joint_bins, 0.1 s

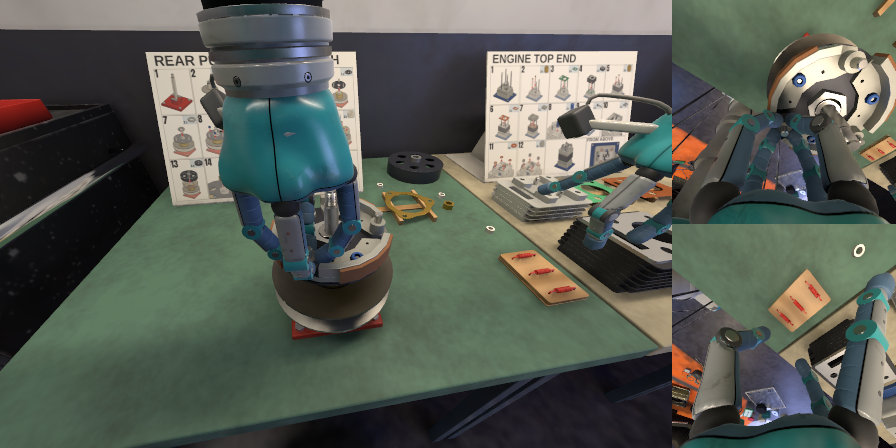R joints 86 90 -108 136 -97 61 -29, 294 -350 109, -4 1 -100, 1 -100 -1, 43, tips 0 -29 123, 94 0 110, 0 28 123, -96 0 108. L joints 126 15 -118 111 -63 35 89, 303 -11 128, -1 -4 -100, 99 -13 0, 9, tips 0 11 123, 11 0 123, 0 -11 123, -12 0 122. Torso joints 465. Base. Head -9 38. Camera 162 -14 271, 78 -13 -62, -16 -99 0

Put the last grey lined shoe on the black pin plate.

123 125 127 126 122 124 131 88 128 128 128 128 128 128 128 128 128 128 128 128 128 128 128 128 128 128 128 0 128 135 133 137 128 135 128 118 135 120 128 134 128 128 128 128 128 128
